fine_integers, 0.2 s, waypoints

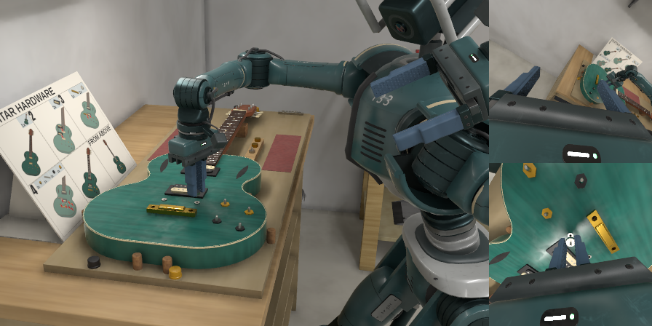R 468 -59 107, 0 0 -100, 59 81 0, 16. L 180 348 411, 89 -7 -46, 5 -97 24, 110. Base. Camera 357 994 616, 1 -92 -39, -100 -1 1
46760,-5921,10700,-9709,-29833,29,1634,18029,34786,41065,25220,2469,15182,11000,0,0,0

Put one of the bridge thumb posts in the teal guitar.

46750,-5926,10200,-9729,-29893,-66,25,18013,34763,41110,25217,2464,15184,11000,-10,-6,0
